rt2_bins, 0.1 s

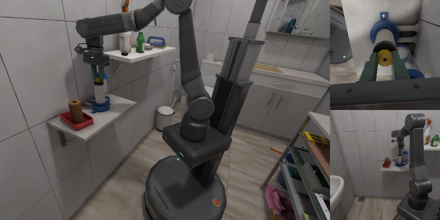R 434 -348 167, 0 -1 -100, 60 -80 1, 25. Base. Camera 593 442 443, -52 -70 -49, -83 55 11

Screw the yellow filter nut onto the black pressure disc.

0 128 128 128 128 128 85 221 128 128 128
